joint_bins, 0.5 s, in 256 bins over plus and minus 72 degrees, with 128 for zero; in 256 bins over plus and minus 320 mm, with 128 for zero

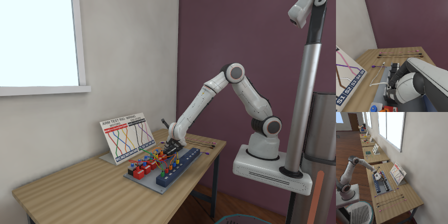R joints -37 33 111 138 -75 35, 622 143 93, 65 -10 -76, -15 -99 0, 0, tips 18 52 177, 23 81 179, 10 64 88, -15 62 79, -31 59 72. Torso joints 520. Base. Camera 69 1027 533, 52 -83 -19, -85 -53 2

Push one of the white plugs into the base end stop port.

128 129 128 127 129 129 0 128 128 128 128 128 128 128 128 128 128 128 128 128 128 128 128 128 128 128
